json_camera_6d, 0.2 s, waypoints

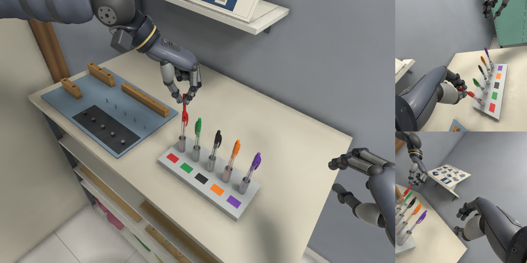R 232 75 384, -10 -7 99, 1 -100 -7, 22, tips 15 28 125, 23 65 125, 7 66 126, -10 40 66, -21 39 60. L -34 -78 541, 4 74 67, -99 11 -6, 0, tips 15 -41 124, 23 -54 125, 6 -55 125, -10 -40 65, -22 -39 58. Base. Camera 553, 8 -68 -72
{"right": {"position": [0.232, 0.075, 0.384], "rotation": [-0.995, 0.002, -0.104, 0.005, -0.998, -0.068], "gripper": 0.022, "thumb": [0.015, 0.028, 0.125], "index": [0.023, 0.065, 0.125], "middle": [0.007, 0.066, 0.126], "ring": [-0.010, 0.040, 0.066], "little": [-0.021, 0.039, 0.060]}, "left": {"position": [-0.034, -0.078, 0.541], "rotation": [0.119, 0.662, -0.740, -0.992, 0.109, -0.062], "gripper": 0.000, "thumb": [0.015, -0.041, 0.124], "index": [0.023, -0.054, 0.125], "middle": [0.006, -0.055, 0.125], "ring": [-0.010, -0.040, 0.065], "little": [-0.022, -0.039, 0.058]}, "base": [0.000, 0.000, 0.000]}

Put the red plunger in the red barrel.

{"right": {"position": [0.232, 0.076, 0.384], "rotation": [-0.994, 0.002, -0.105, 0.005, -0.998, -0.068], "gripper": 0.022, "thumb": [0.015, 0.028, 0.125], "index": [0.023, 0.066, 0.125], "middle": [0.007, 0.066, 0.126], "ring": [-0.010, 0.040, 0.066], "little": [-0.021, 0.039, 0.060]}, "left": {"position": [-0.034, -0.074, 0.544], "rotation": [0.119, 0.663, -0.739, -0.992, 0.109, -0.062], "gripper": 0.000, "thumb": [0.015, -0.043, 0.124], "index": [0.023, -0.053, 0.124], "middle": [0.006, -0.054, 0.125], "ring": [-0.010, -0.041, 0.064], "little": [-0.021, -0.039, 0.058]}, "base": [0.000, 0.000, 0.000]}
